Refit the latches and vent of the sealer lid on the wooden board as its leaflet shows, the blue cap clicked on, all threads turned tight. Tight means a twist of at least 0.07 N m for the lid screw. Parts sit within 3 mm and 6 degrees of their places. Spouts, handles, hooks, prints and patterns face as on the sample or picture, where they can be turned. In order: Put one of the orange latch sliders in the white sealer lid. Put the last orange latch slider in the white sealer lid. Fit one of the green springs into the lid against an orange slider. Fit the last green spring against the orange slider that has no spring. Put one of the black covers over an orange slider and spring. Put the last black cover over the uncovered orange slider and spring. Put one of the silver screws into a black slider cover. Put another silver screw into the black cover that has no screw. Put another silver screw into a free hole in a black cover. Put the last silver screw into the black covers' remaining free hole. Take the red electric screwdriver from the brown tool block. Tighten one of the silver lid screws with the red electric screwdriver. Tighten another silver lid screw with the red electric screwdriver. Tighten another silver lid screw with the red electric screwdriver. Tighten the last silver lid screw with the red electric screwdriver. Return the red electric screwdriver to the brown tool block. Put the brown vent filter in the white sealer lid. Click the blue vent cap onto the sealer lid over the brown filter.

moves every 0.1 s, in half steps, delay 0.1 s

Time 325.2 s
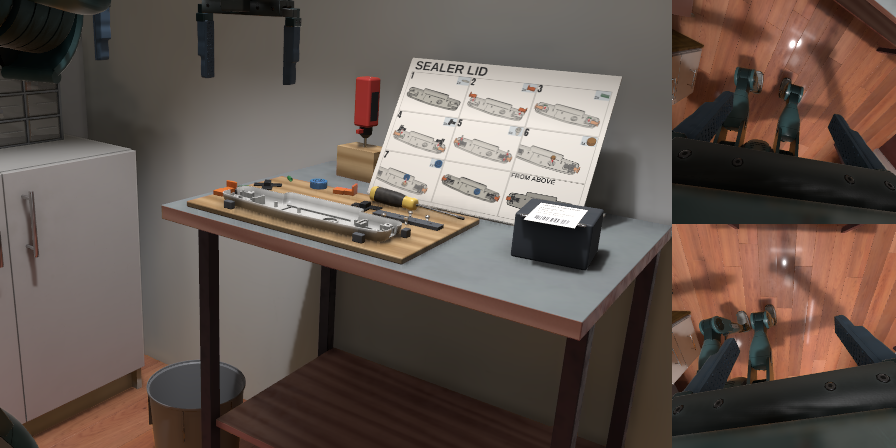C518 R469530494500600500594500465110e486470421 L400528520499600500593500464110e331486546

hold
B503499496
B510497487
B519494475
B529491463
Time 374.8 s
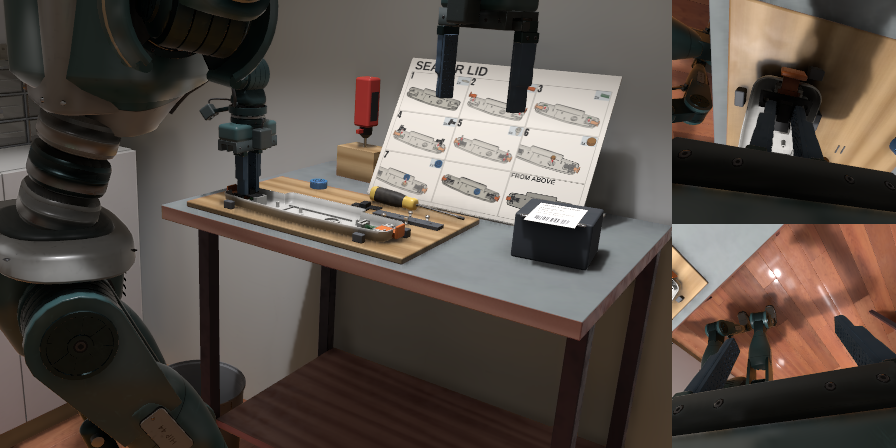C518 R539530458500600500551500414110e507469390 L460592578500600500559500581019e400512618

L524454499500476500500
L544460498500456500500
L558476499500442500500
L565492500500434500500
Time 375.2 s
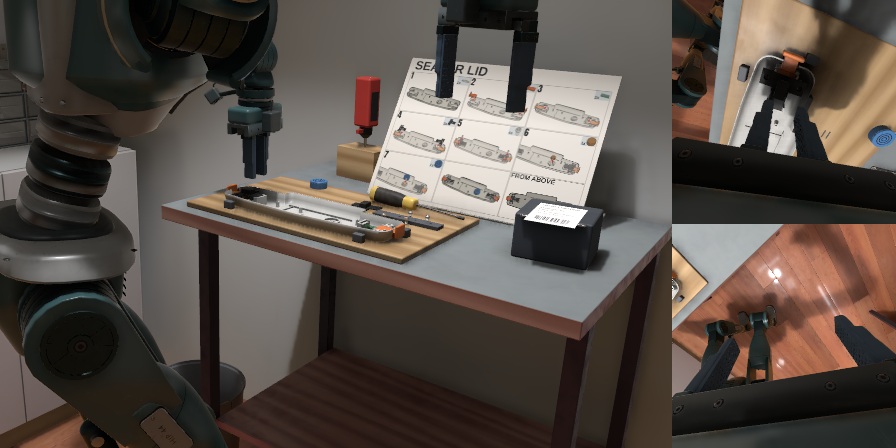C518 R539530458500600500551500414110e507469390 L466582578500600500539500592025e407510618

L567500499500432500500e565500494
L568500497500430500500e565498492
L567500499500430500500
L567500499498432499500
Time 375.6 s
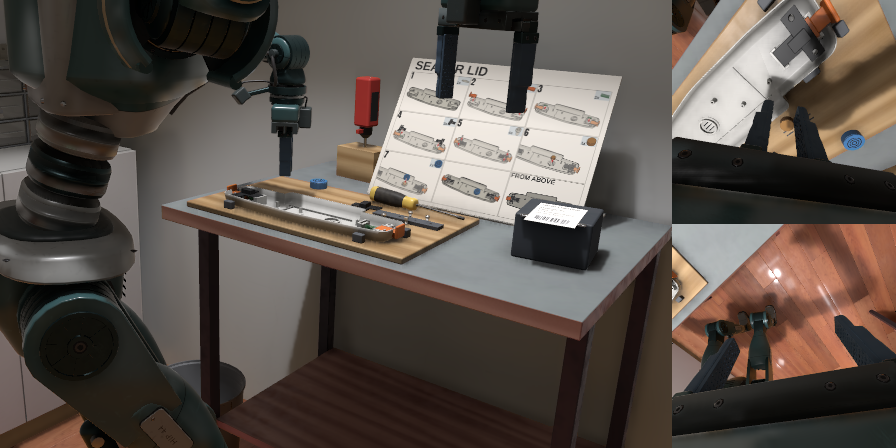C518 R539530458500600500551500414110e507470390 L483582577499600500482500598025e421510616

L567500499498432499500
L567500499500432500500
L567500499500432500500
L569502498501432498500
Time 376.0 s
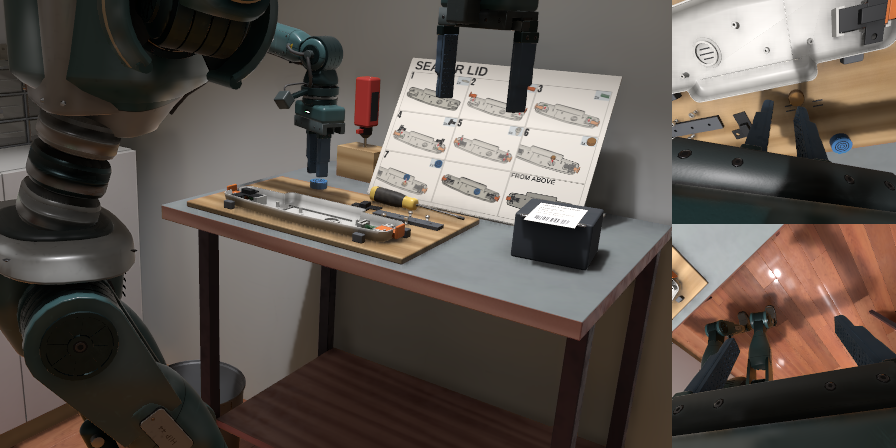C518 R539530458500600500551500414110e507470390 L496582577499600500441500581025e433512612

L572512498501440498500
L572522498500452500500
L561528499500472500500e549510470
L543526499501490498500
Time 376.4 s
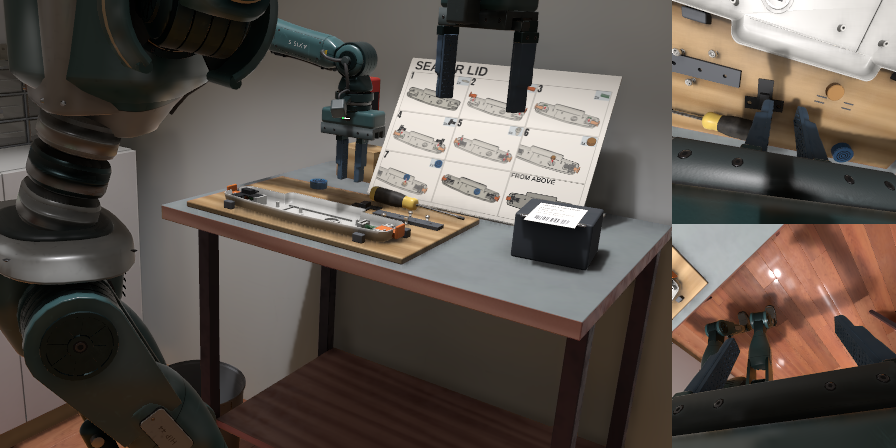C518 R539530458500600500551500414110e507469390 L511585576499600500413499550025e445515605

L521516500
hold
hold
L499500502
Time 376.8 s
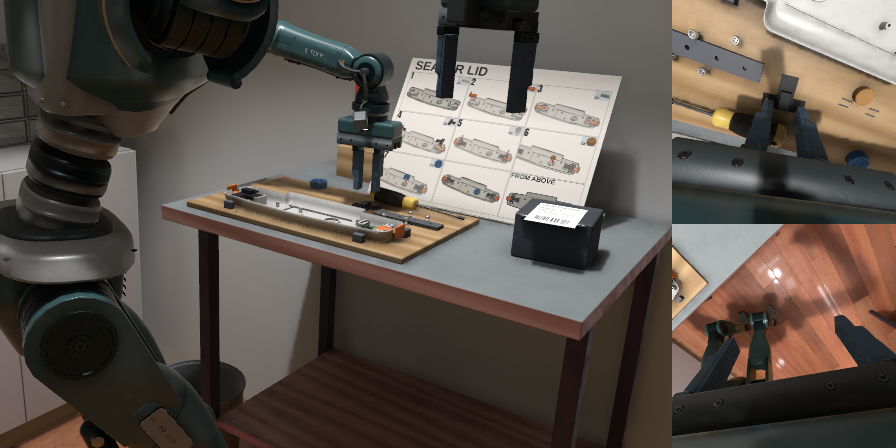C518 R539530458500600500551500414110e507469390 L515588576500600500412500548025e448516604

hold
hold
L500516500
L500532500
